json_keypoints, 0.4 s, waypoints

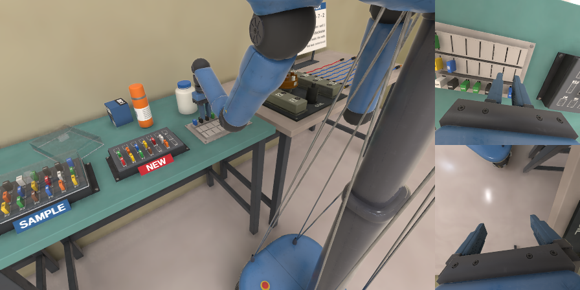R 211 -555 48, 0 0 -100, 97 24 0, 94. L 589 110 97, 0 0 -100, -1 100 0, 22. Base. Camera -234 568 614, 68 -42 -60, -56 -82 -6
{"right": {"points": [211.2, -554.9, 167.5, 156.1, -568.0, 47.4, 266.8, -541.0, 47.7]}, "left": {"points": [589.2, 109.5, 217.5, 589.0, 131.0, 97.5, 589.3, 88.7, 97.4]}, "base": [0.0, 0.0, 0.000]}

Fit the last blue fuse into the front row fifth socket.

{"right": {"points": [211.1, -554.9, 167.5, 156.0, -568.0, 47.4, 266.8, -541.0, 47.7]}, "left": {"points": [606.5, -37.9, 204.6, 606.5, -16.9, 84.6, 606.7, -59.3, 84.6]}, "base": [0.1, 0.0, 0.000]}
